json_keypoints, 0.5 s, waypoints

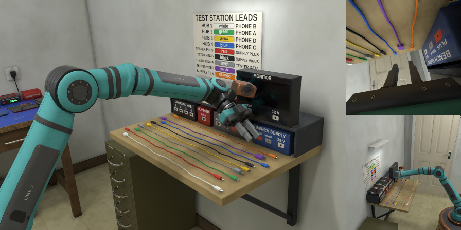R 924 -226 75, -5 -82 -57, 100 -6 0, 27. Camera 67 -878 535, 59 74 -33, 77 -64 -7
{"arm": {"points": [930.4, -127.5, 143.5, 900.7, -224.2, 74.7, 948.0, -227.0, 74.6]}}

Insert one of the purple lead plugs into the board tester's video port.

{"arm": {"points": [930.2, -149.3, 83.7, 900.5, -246.2, 15.2, 947.8, -249.0, 15.0]}}
